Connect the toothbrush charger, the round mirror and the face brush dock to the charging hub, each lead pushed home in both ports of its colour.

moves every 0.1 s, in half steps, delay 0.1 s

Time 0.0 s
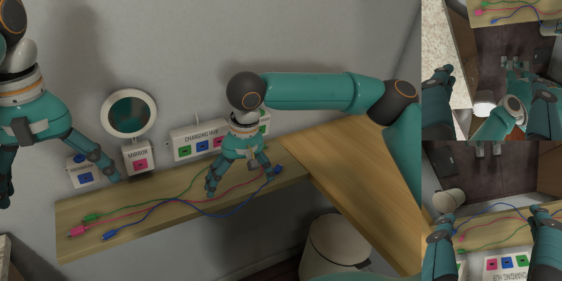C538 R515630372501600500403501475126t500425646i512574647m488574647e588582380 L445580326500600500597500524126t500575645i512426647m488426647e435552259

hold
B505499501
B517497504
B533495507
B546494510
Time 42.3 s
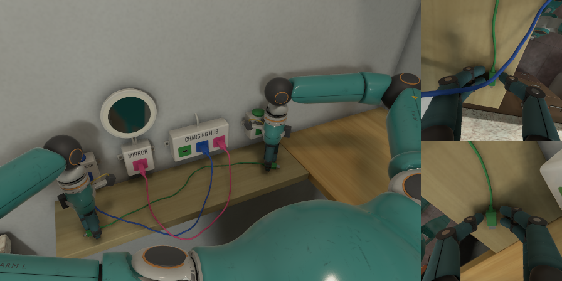C538 R542657419500600498529502596028t500477645i512522646m488522647e616596415 L427656364501600499557498418022t500521646i512481646m488482646e403589294

hold
Rm500501500
hold
Rt500504500i500497500m500496500 L500502500500502500500t500495500i500503501m500503501
Rt500505500i500496500 Lt500494500i500504501m500504501
L501502498i500505500m500504500
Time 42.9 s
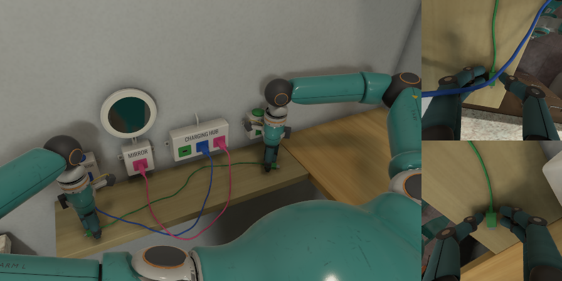C538 R542658419500600498529501596027t500477645i512522646m488522646e616596415 L427656364501600499556499417022t500520646i512481646m488481646e403589294

Rt500505500i500496500m500496500 Lt500494500i500506500m500506500
Rt500505500i500496500m500496500 Lt500494500i500506500m500506500
Ri500496500m500496500 Lt500494500i500506500m500505500
Rt500499500i500496500m500499500 Lt500499500i500503500m500501500
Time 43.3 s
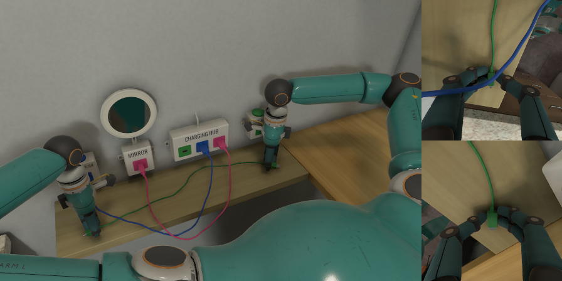C538 R542658419500600498529501596017t500483645i512517646m488518646e616596415 L427656364501600499556499417010t500513646i512486647m488486647e403589294

Rt500505498i500497499m500496499 Lt500489495i500509496m500509496
Rt500515493i500490496m500489496 Lt500479490i500516493m500517493
Rt500524488i500484493m500483493 Lt500473485i500522490m500522490
Rt500524487i500482492m500482492
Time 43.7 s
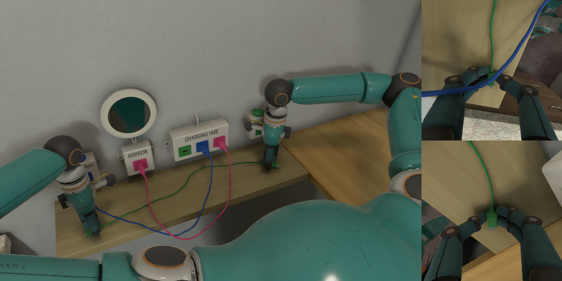C538 R542658419500600498529502596014t500485645i512516646m488516646e616596415 L427656364501600499556499417007t500511646i512488647m488488647e403589294

Rt500517492i500486494m500485494
Rt500515494i500487495m500487495
R499500497 L499500497
R490488489 L495482492
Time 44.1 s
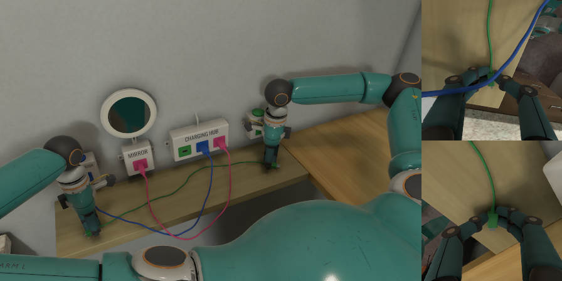C538 R542658419500600498529502596012t500486644i512516646m488516646e616596415 L427656363501600499556499417005t500510645i512488647m488488646e403589293

R483474482499494502500t500517493m500486495 L493458489500502500500t500477488i500519492m500519492
R482456475499476502500t500515493m500487495 L503426488500512500500t500482491i500515494m500515494
R488446474502458501500 L521406489503522499500
R499452483502448501500 L546408502503530499500t500481490i500516493m500516493
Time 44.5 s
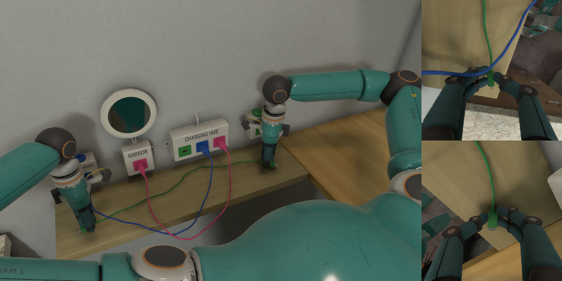C538 R539653416500600497521502598012t500486645i512516646m488516646e614594415 L427648361501600499553498415005t500510645i512488647m488488647e404587290

R510462492501444503500 L570424515503538499500t500478488i500518492m500518492
R516472501501442503500 L590442529503544499500t500476487i500520491m500520491
R521476504502442501500e520492491 L597456536504548500500t500475485i500521490e490518604
R523478505502442501500e522492490 L600468540506550501500
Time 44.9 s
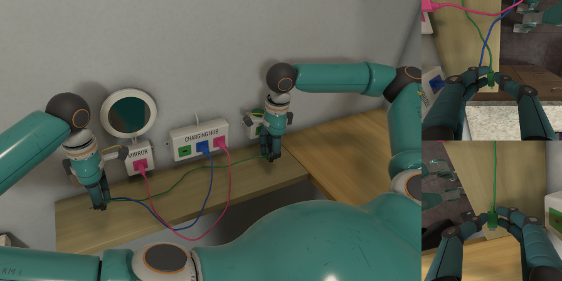C538 R541643414499600498475501597012t500486645i512516646m488516646e617591413 L443630365502600502524502403005t500510645i512488647m488488647e402590306

R525480506501444503500e525496490 L600476543506552501500t500477488i500519492m500519492
R525482509501444503500 L602486544506554501500t500482492i500515494m500515494
R527482510502442501500 L603490547507558500500t500482491
R529484511502442501500 L602494548506560501500i500515493e547504618
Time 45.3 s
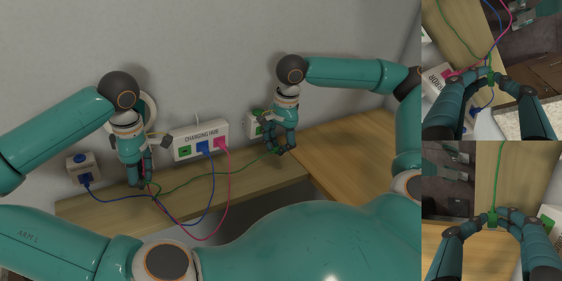C538 R546639415498600499442500581012t500486645i512516646m488516646e621590412 L462625373501600506489506401005t500510645i512488647m488488647e405591327

R530484512501442503500 L601496550508558502500e558486604
R534486514501442503500 L602500551507558504500e563484595
R535486512502442501500 L600502552504556505500t500481490i500516493m500516493e573488592
R537486513503442502500 L599506554502554504500t500482491m500515494e577484580
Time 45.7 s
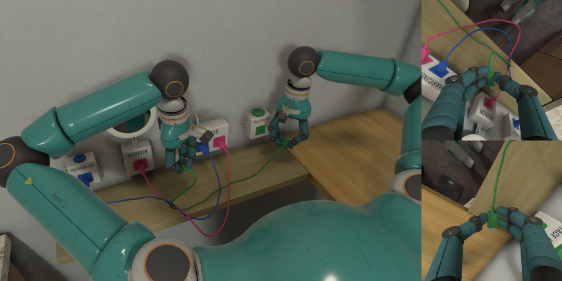C538 R553636418497600498410498544012t500486645i512516646m488516646e629591408 L487625385502600510443509419005t500510645i512488647m488488647e422589356

R537488516503442502500 L597508552502552504500e583484572
R542488516502442501500 L596510554500550504500t500481490m500516493e588498571
R545488518502442501500 L596512557498546503500t500478488i500518492m500518492e593506567
R550490521502442501500 L593514559496542502500t500481490i500516493m500516493
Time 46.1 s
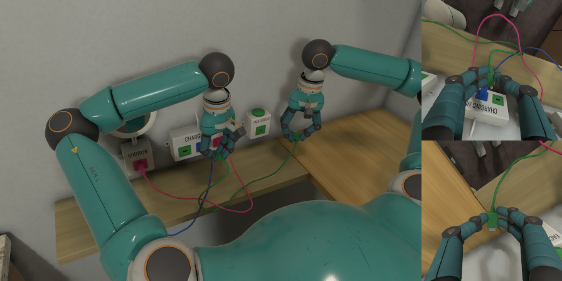C538 R561633420496600498400496508012t500486645i512516646m488516646e634592405 L506626395502600509418507443005t500510645i512488647m488488647e436587368

R558488524502442501500 L592516561495538504500t500479489i500518492m500518492
R569490529501446503500t500516493i500486495m500486495 L590520564493528503500t500476487i500520491m500520491
R574490532501454503500t500519491i500484493m500484493 L586522567494520501500t500475486i500521490m500521490
R565494528502472501500t500521490i500482493m500482493 L580526573496510500500
